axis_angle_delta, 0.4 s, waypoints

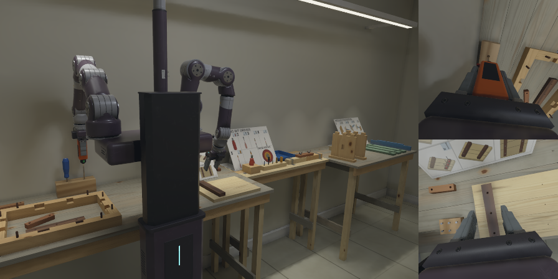R 141 -376 968, 44 0 -90, 0 -100 0, 55. L 515 195 1042, 6 0 -100, -100 1 -6, 46. Base. Camera -1070 455 1414, 81 -55 -20, -56 -83 2

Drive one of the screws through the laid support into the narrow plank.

right position: 0.0 0.0 0.0; rotation: -0.67 -0.74 0.10 0.1
left position: -5.6 -2.3 2.3; rotation: -0.15 0.96 0.23 1.0; gripper: 3.6
base: 0.0 0.0 0.0
